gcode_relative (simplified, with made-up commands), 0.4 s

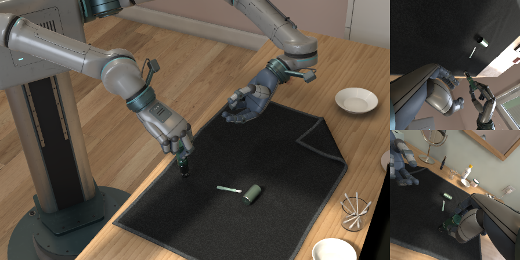R 600 184 107, -5 13 -99, 89 45 1, 16, tips 15 33 122, 24 64 122, 6 63 122, -8 29 64, -17 30 57. L 561 335 138, 13 -97 20, 4 20 98, 30, tips 15 -26 121, 23 -72 123, 6 -71 122, -8 -31 78, -18 -32 70. Camera 1524 -170 961, -71 30 -63, 43 90 -5

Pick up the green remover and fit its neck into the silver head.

T1 G91 G1 X1.1 Y-9.2 Z17.7 A13.1 B5.6 C-3.3 S0.6
T1 M100 (thumb) 0.1 -1.4 0.9
T1 M100 (middle) -0.8 -0.2 0.7
T2 G91 G1 X3.0 Y-9.1 Z2.8 A0.0 B0.7 C0.0 S29.4
T2 M100 (thumb) 0.1 0.5 -0.5
T2 M100 (middle) 0.0 -0.1 -0.1
T2 M100 (little) -0.7 0.2 0.6
